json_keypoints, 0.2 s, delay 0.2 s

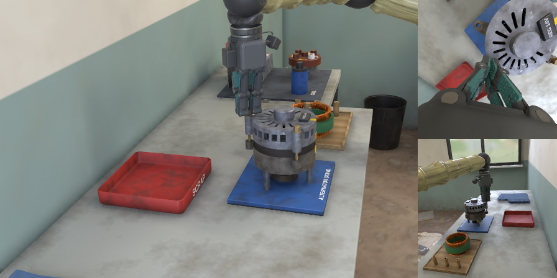R 816 -149 942, 0 0 -100, -29 96 0, 3. Camera 893 836 1318, 1 -91 -41, -100 2 -6
{"arm": {"points": [815.8, -149.2, 1062.2, 819.5, -160.3, 942.2, 812.9, -138.1, 942.1]}}

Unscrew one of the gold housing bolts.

{"arm": {"points": [815.7, -148.8, 1062.8, 821.5, -166.3, 942.8, 810.5, -130.9, 942.8]}}
